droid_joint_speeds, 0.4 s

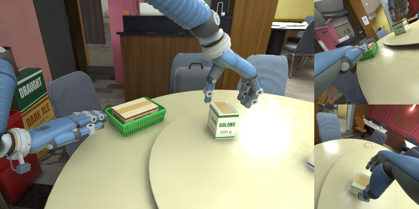R joints 113 5 -9 49 -18 -31 54, 984 -456 200, 11 13 -99, 71 -70 -2, 111, tips 26 6 198, 37 143 200, 7 143 200, -22 144 194. L joints 72 -1 64 109 13 113 -49, 547 -104 17, 45 0 -89, -87 -23 -43, 46, tips 92 -165 119, 47 -229 154, 8 -245 162, -31 -231 155. Torso joints 253. Camera 275 -702 515, 69 58 -44, 64 -77 0

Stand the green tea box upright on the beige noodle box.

[-0.01, 0.01, 0.00, -0.02, 0.00, 0.00, 0.00, 0.28, 0.000, 0.000, 0.000, 0.000, 0.000, 0.000, 0.000, 0.000, 0.000, 0.000, 0.000, 0.000, 0.00, 0.00, 0.00, 0.00, 0.00, 0.00, 0.00, 0.70, 0.000, 0.000, 0.000, 0.000, 0.000, 0.000, 0.000, 0.000, 0.000, 0.000, 0.000, 0.000, 0.000]
